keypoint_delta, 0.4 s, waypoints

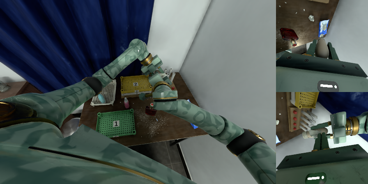R 104 339 350, 8 41 91, -64 -68 36, 2. L 136 382 399, 65 72 -24, 75 -65 11, 35. Base. Head 24 53. Camera 637, 0 79 61, 100 0 0

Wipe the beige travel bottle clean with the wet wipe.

R483523457503503498498497501 L500500500496505503501496498 B500500500
